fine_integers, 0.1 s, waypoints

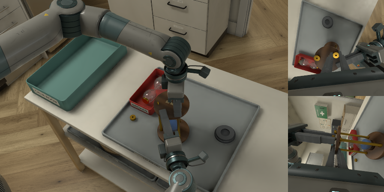R 611 166 184, 37 93 0, -1 0 -100, 10. L 655 139 206, 0 0 -100, -62 -79 0, 23. Base. Camera 309 -376 1015, 27 60 -76, 84 -52 -11
61146,16609,18360,-15496,2980,-2892,1042,65533,13926,20554,29696,-10212,15,2324,0,0,0

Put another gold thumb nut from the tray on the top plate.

61201,16647,18321,-15522,2815,-2905,0,65507,13909,20444,29762,-9991,7,3524,35,-31,-4
